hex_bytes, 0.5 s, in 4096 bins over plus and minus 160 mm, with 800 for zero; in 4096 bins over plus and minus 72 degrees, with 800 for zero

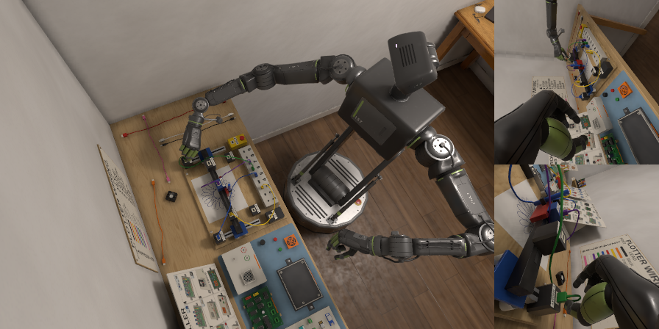R -215 1330 584, -50 77 -40, 23 -33 -91, 13, tips 16 27 124, 15 66 125, 7 44 72, -10 40 65, -22 39 57. L 331 1179 169, -52 75 -42, 64 0 -77, 11, tips 15 -28 124, 15 -66 126, 6 -43 74, -10 -40 66, -21 -39 59. Base. Camera 1424, 3 92 38, 100 -3 0

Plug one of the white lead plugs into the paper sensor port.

7EB87F6639387E36C4E257E582F7FB8008008007F47FF8118017FC81080B7FE8158027FC7FA800800800E13800800800800800800800800800800800800800800800800800800
